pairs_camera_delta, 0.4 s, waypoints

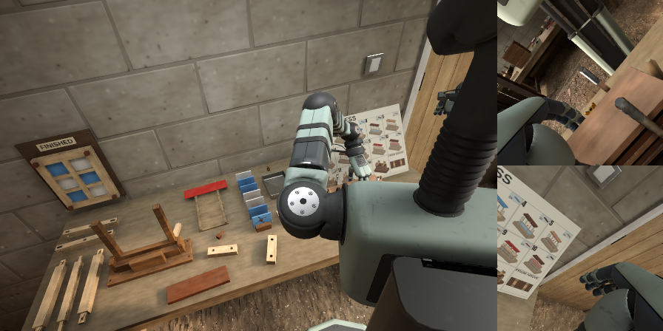R 643 -153 822, 12 78 61, 23 -62 75, 81, tips 13 -10 103, 18 89 104, 3 90 105, -11 90 102. L 399 75 922, 12 79 60, -27 -56 79, 50, tips 13 -7 105, 20 -70 105, 6 -70 105, -8 -36 47. Base. Camera 779, -12 -79 -61

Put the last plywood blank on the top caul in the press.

R: position x=+0 y=+0 z=+0 rotation rx=+0.0 ry=+0.1 rz=-0.1 | L: position x=+0 y=+4 z=+3 rotation rx=+0.1 ry=+0.0 rz=+0.0 grip=-14 thumb thumb_x=+0 thumb_y=-5 thumb_z=+0 index index_x=+0 index_y=+2 index_z=+0 middle middle_x=+0 middle_y=+2 middle_z=+0 ring ring_x=+0 ring_y=+0 ring_z=+1
